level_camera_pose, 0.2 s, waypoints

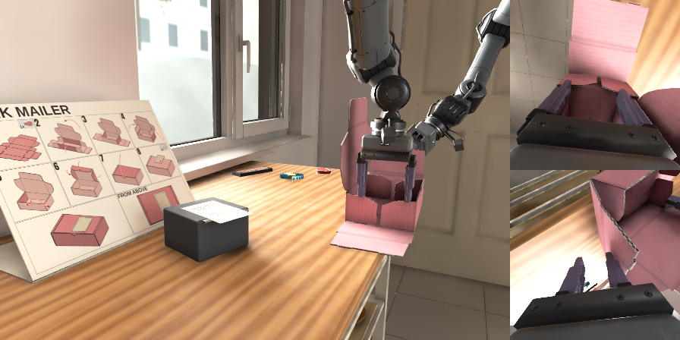R 399 202 1096, -71 68 -16, -37 -55 -75, 40. L 275 216 825, 1 100 -1, -89 1 46, 84. Base. Camera 1034, 0 20 98, 100 0 0
R600551524429568484463445425040 L569554456501600499411501546084 B500500500

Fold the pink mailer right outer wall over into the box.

R592548518430570487462448424040 L568556456502600499411502546085
